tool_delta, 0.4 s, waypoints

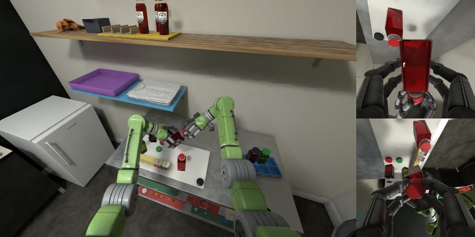R 41 533 507, -71 71 -4, -7 -13 -99, 22, tips 18 -19 145, 18 19 145, -18 18 145, -18 -18 146. L -9 581 503, 72 67 19, -15 -11 98, 49, tips 18 32 146, 18 -33 146, -18 -32 147, -18 33 146. Base. Camera 826, 0 65 76, 100 0 0

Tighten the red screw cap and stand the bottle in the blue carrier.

R500500499501499517485t498519492i504470485m504472486r504529486 L500499501500500500482t500475492i500534488m500533488r500465488 B500500500
